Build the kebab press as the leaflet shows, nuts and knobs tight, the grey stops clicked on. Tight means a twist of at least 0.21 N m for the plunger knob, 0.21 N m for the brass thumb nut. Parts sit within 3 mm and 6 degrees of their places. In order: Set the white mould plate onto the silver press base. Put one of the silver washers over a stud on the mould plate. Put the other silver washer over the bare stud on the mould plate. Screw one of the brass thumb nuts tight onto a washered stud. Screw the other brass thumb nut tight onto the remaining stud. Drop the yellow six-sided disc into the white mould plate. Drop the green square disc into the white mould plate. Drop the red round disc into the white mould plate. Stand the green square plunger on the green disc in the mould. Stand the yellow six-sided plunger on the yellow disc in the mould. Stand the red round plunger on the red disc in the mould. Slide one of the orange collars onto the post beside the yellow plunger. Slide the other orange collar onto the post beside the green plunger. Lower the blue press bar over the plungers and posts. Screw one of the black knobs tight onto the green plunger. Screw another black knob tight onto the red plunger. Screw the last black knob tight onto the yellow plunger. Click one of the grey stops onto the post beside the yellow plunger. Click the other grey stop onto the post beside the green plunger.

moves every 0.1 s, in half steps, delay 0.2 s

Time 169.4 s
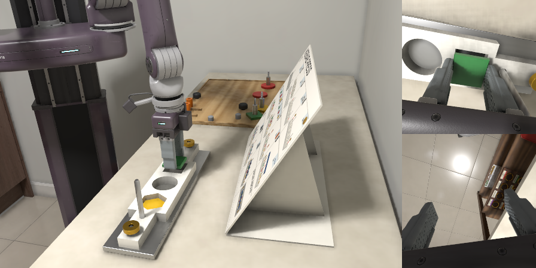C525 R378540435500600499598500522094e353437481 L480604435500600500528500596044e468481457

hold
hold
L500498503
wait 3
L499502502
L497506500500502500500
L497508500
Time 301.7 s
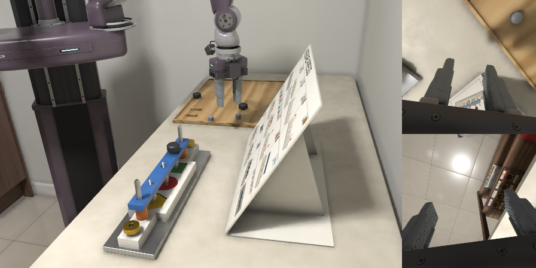C525 R379540435500600500598500522094e352440483 L517593498499600499591501542042e494469502

L536530604501422498500
L535528605501426498500
L531524602503432500500
L524516588503442500500
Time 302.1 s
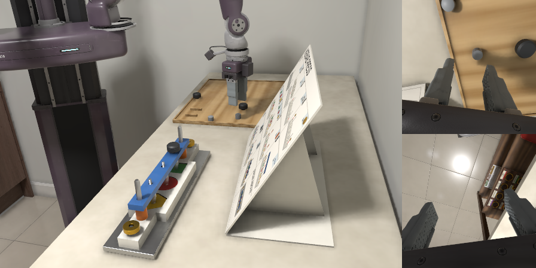C525 R379540435500600500598500522094e352440483 L525599518500600498554501584042e500475517

L517510574503456500500
L512504553501472498500
L508500534501484498500
L502500515501492498500
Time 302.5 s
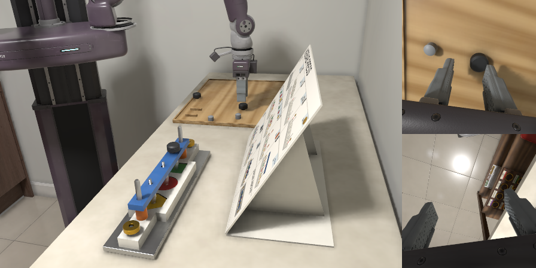C525 R379540435500600499598500522094e352440483 L530602535500600499519501598042e502480529

hold
hold
hold
hold
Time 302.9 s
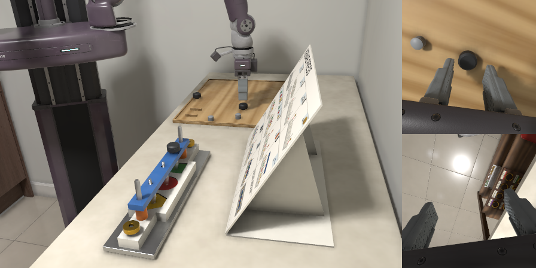C525 R378540435500600499598500522094e352440483 L531603538501600499514501599042e502481533

hold
L497498497
hold
L498498499
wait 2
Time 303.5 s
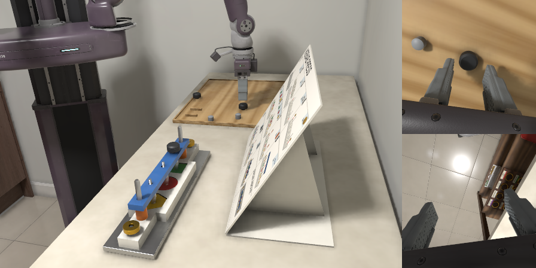C525 R378540435500600499598500522094e352440483 L531603538501600500514500599042e502481532

L498502499
L498508499
L498518499
L497526500
L496530499
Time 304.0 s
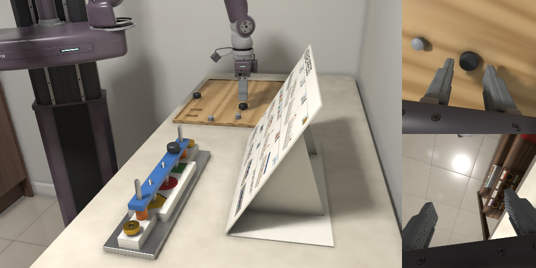C525 R378540435500600499598500522094e352440483 L531604538501600500514500599042e503482532

L498528499
L498520499
L498510499
L497502500
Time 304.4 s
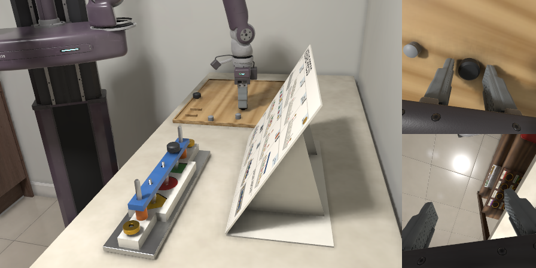C525 R379540435500600499598500522094e352440483 L531610538500600499514500599042e505488532

hold
L499498502502500501460
L498498499502500501460
L498498499500500500463
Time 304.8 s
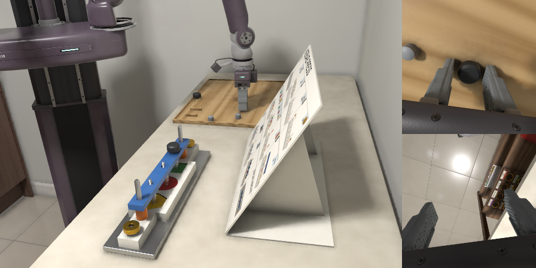C525 R378540435500600499598500522094e352440483 L531611538501600500514500599042e505489533

hold
hold
hold
Re496512507 L497486500
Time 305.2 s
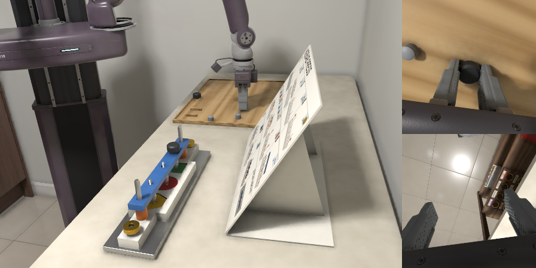C525 R379540435500600499598500522094e352440483 L531611538500600500514500599029e505489532

L498474496
L496462478
L491454455500498500500
L481452430
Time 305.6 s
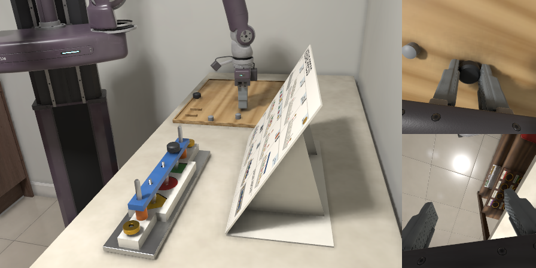C525 R379540435500600499598500522094e352441484 L531609537500600500514500599029e504487532

L473452412
L466456403
L461462399
L457468398
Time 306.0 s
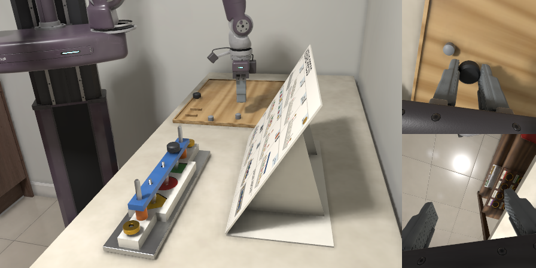C525 R378540435500600499598500522094e352441484 L528599524501600500513499599029e500477522

L457470398499498502500
L455472397
L454474398
L451478398
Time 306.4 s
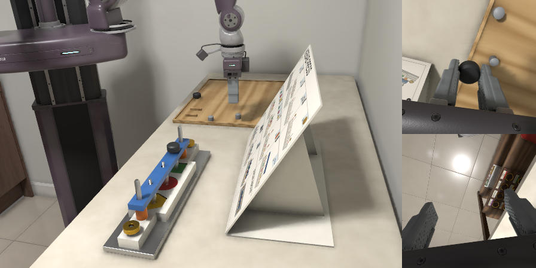C525 R378540435500600499598500522094e352441484 L519592503501600501512499599029e494470507

L451480398
L450482397497498500500
L450484397
L448486398
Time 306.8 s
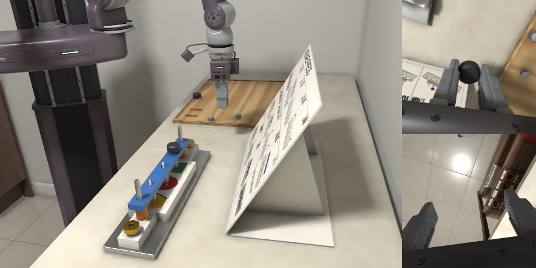C525 R379540435500600499598500522094e352441484 L510588481501600501512499599029e486466493

L447486397
L447490397499498502500
L445494399
L445496399
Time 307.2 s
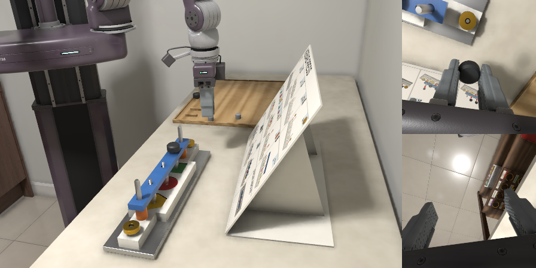C525 R378540435500600499598500522094e352441484 L500585460501600500511500599029e477464480

L444500400
L443504402
L443510407
L447516421497498500500
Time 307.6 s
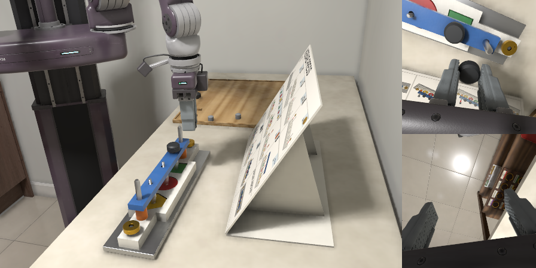C525 R378540435500600499598500522094e352441484 L489584439501600501510499599029e469467468

L455522439
L466520462
L477516480
L489510491
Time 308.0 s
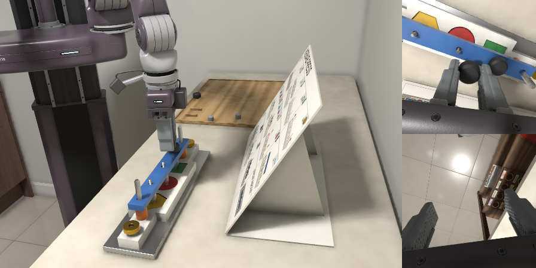C525 R378540434500600499598500522094e352441484 L478587422501600500509500600029e462473459

hold
hold
hold
hold
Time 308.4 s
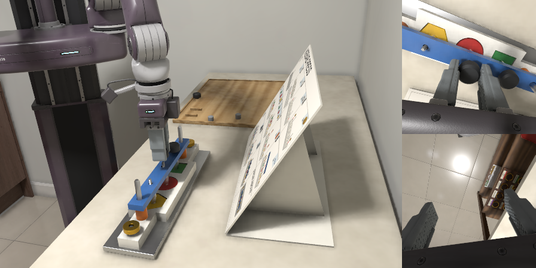C525 R378540435500600499598500522094e352441484 L475590419500600499509500600029e460476457

hold
L499498504
hold
L500496503
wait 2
L499502502
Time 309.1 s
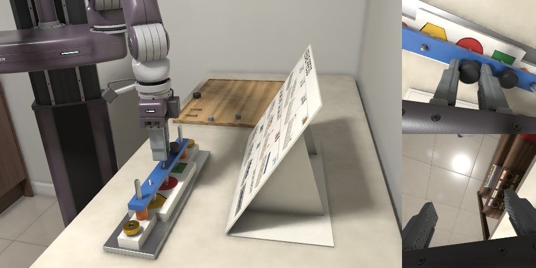C525 R378540435500600500598500522094e352441484 L475590419500600499509501600029e460475457

L499508502
L500510500
L500510500
L499510502
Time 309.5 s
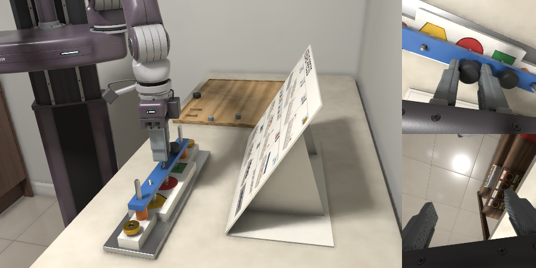C525 R378540435500600500598500522094e352441484 L475591419500600499509500600029e460476457

L499506502
L499502502
hold
hold
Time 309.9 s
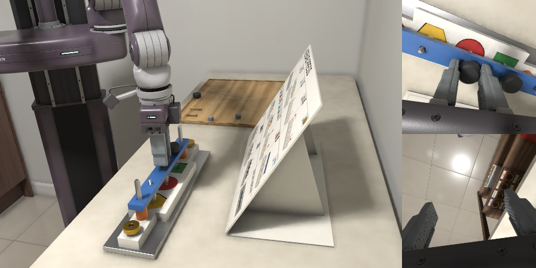C525 R378540435500600500598500522094e352441484 L475593419500600499509501600029e461478456

hold
L499500502
L499504502
L499506502
L500504503
L500504503
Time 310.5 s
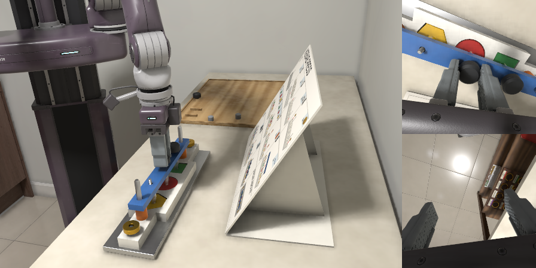C525 R378540435500600500598500522094e352441484 L475594419500600499509501600029e461478455

L500504503500508500500
L499504502500544500500
L500504503500584500500
L500504503500606500500
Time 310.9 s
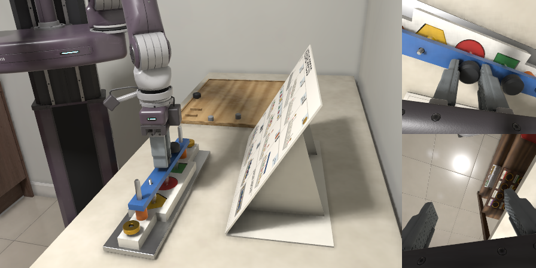C525 R378540435500600499598500522094e352441484 L475594419500600499511501599029e461479455

L499504502500610500500
L499504502500610500500
L499504502500610500500
L499504502499610502500
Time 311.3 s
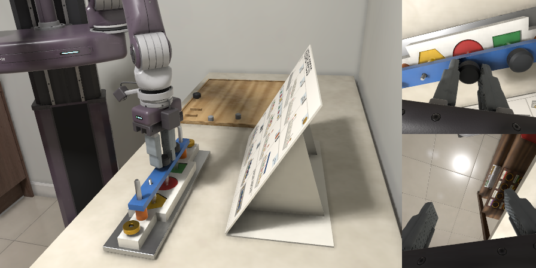C525 R378540435500600500598500522094e352441484 L475594419500600499571500570029e461479455

L499504502499612502500
L499504502500612500500
L499504502500610500500
L499504502500610500500
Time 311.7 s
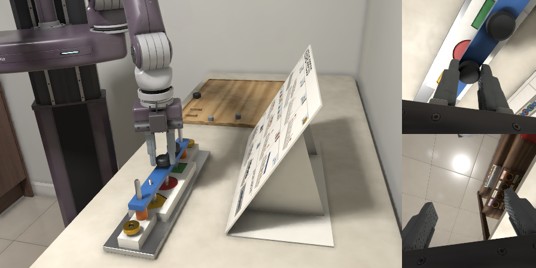C525 R378540435500600499598500522094e352441484 L476594419499600500600501498029e461479455

L499504502499610502500
L497504503499612502500
L497504503500612500500
L497504503500610500500
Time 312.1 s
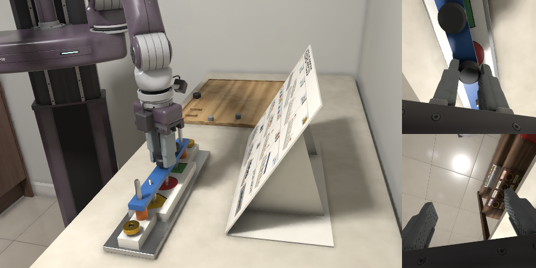C525 R378540435500600499598500522094e352441484 L476594419499600500569500428029e461479455

L497504503502610501500
L497504503502612501500
L499504504500612500500
L499504504499610502500
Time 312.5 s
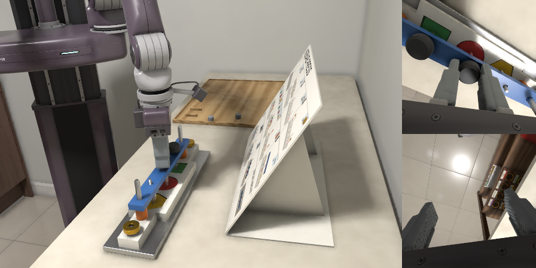C525 R378540435500600500598500522094e352441484 L475594419500600500497500400029e461479455

L499504504502602501500
L499504504502566501500
L499504504500526500500
L499504504500506500500
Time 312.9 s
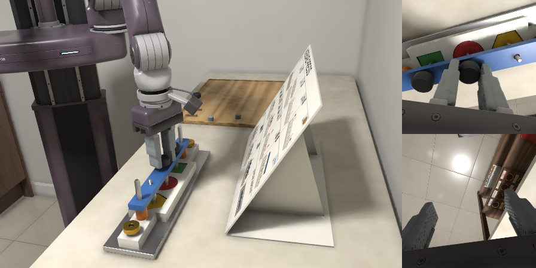C525 R378540435500600500598500522094e352441484 L475594419500600500427500431029e461479455

hold
hold
L499504504502500501510
L499504504502500501508
